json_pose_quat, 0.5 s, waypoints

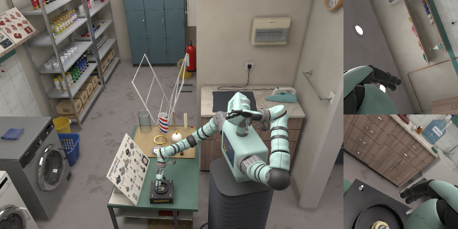R 485 -67 966, -3 7 -100, 51 86 5, 81, tips 13 -13 102, 20 90 104, 5 91 104. L 155 257 1630, 81 54 -21, -58 69 -44, 81, tips 13 10 103, 18 -89 104, 3 -90 105. Base. Camera 545 1124 2340, -11 -81 -57, -98 17 -6
{"right": {"position": [0.485, -0.067, 0.966], "rotation": [0.022, -0.265, -0.963, -0.032], "gripper": 0.081, "thumb": [0.013, -0.013, 0.102], "index": [0.020, 0.090, 0.104], "middle": [0.005, 0.091, 0.104]}, "left": {"position": [0.155, 0.257, 1.630], "rotation": [0.627, -0.394, 0.671, 0.038], "gripper": 0.081, "thumb": [0.013, 0.010, 0.103], "index": [0.018, -0.089, 0.104], "middle": [0.003, -0.090, 0.105]}, "base": [0.000, 0.000, 0.000]}

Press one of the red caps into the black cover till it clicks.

{"right": {"position": [0.486, -0.068, 0.974], "rotation": [0.026, -0.264, -0.964, -0.029], "thumb": [0.013, -0.010, 0.103], "index": [0.020, 0.090, 0.105], "middle": [0.006, 0.090, 0.105]}, "left": {"position": [0.154, 0.257, 1.637]}}
